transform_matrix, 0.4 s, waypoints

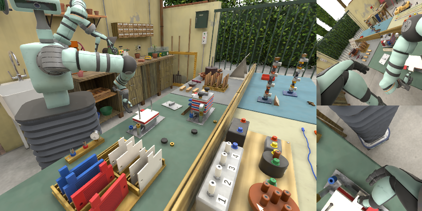R 367 -146 87, 21 -90 -38, -14 35 -92, 37, tips 12 14 104, 18 64 105, 3 64 105. L 283 -45 452, -1 1 -100, -100 -3 1, 81, tips 13 10 103, 18 -89 104, 3 -90 105. Base. Camera 106 -1010 537, 43 79 -44, 87 -49 -3
right matrix: -0.968 -0.143 0.206 0.367 -0.245 0.353 -0.903 -0.146 0.056 -0.925 -0.377 0.087; gripper: 0.037; thumb: 0.012 0.014 0.104; index: 0.018 0.064 0.105; middle: 0.003 0.064 0.105
left matrix: 0.027 -1.000 -0.012 0.283 -1.000 -0.027 0.013 -0.045 -0.013 0.012 -1.000 0.452; gripper: 0.081; thumb: 0.013 0.010 0.103; index: 0.018 -0.089 0.104; middle: 0.003 -0.090 0.105
base: 0.000 0.000 0.000

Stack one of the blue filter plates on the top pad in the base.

right matrix: -0.932 -0.343 0.119 0.303 -0.328 0.655 -0.680 -0.208 0.156 -0.673 -0.723 0.099; thumb: 0.013 0.014 0.104; index: 0.018 0.065 0.105
left matrix: 0.027 -1.000 -0.012 0.283 -1.000 -0.027 0.015 -0.047 -0.015 0.012 -1.000 0.452
